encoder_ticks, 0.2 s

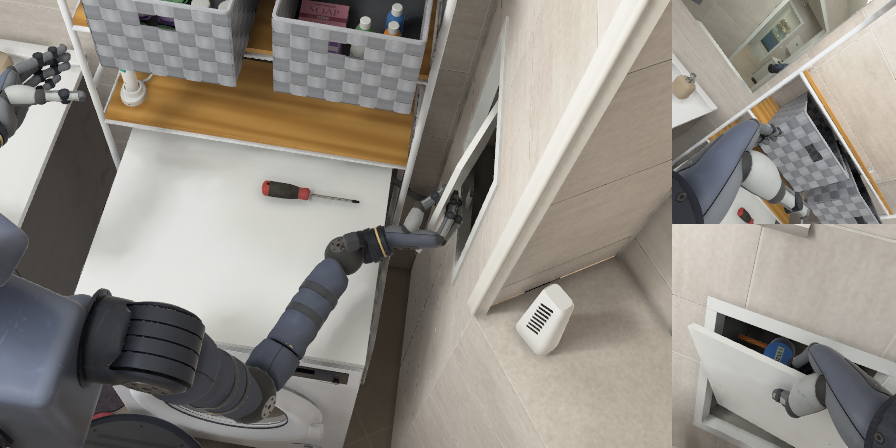R joints 6 16 21 82 78 46 30, 532 -635 272, 82 -41 41, -45 -89 0, 3, tips 16 35 124, 21 54 126, 4 53 125, -13 52 121, -27 51 110. L joints 49 23 -44 145 5 -92 144, 490 -7 510, 55 -83 -4, -81 -55 20, 96, tips 15 12 123, 21 -106 124, 4 -106 125, -13 -107 122, -28 -104 102. Torso joints 863. Camera -220 -476 1442, 49 3 -87, 15 -99 6
2121,2233,2284,2985,2939,2571,2385,3,16,35,124,21,54,126,4,53,125,-13,52,121,-27,51,110,2605,2314,1543,3702,2105,1006,3690,96,15,12,123,21,-106,124,4,-106,125,-13,-107,122,-28,-104,102,863

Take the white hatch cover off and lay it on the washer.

2083,2222,2287,3037,2958,2576,2366,0,22,79,97,19,28,112,5,41,118,-12,46,118,-26,49,109,2605,2316,1544,3707,2106,1003,3690,96,15,12,123,21,-106,124,4,-106,125,-13,-107,122,-28,-104,102,863
